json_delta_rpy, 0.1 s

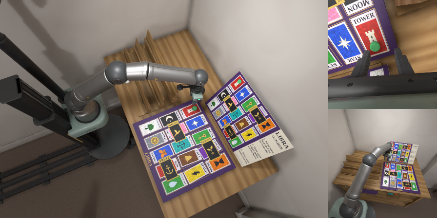R 637 -246 914, 0 0 -100, 26 96 0, 46. Camera 301 -595 1860, 16 35 -92, 91 -41 0

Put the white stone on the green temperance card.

{"arm": {"position": {"x": -8.4, "y": 14.5, "z": 17.9}, "rotation": {"roll": 0.0, "pitch": 0.0, "yaw": 0.7}}}
